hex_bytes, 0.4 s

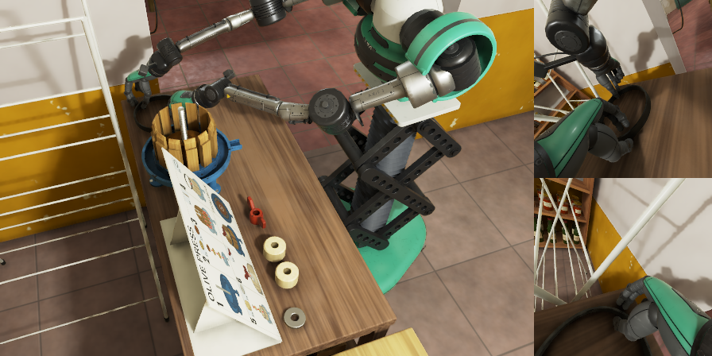R -380 999 1215, -10 98 -19, -90 0 43, 20, tips 15 30 124, 23 64 125, 7 64 125, -10 40 66, -21 39 60. L -233 996 1145, -19 98 9, 88 21 -42, 20, tips 15 -29 124, 24 -64 125, 7 -65 125, -10 -40 66, -22 -39 60. Base. Camera 1018, 2 74 67, 100 -2 0

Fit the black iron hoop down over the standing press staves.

800800800800800800EA180183E8008007BD8018007BD8018008008008008008007F9807828800800800CA7800800800800800800800800800800800800800800800800800800
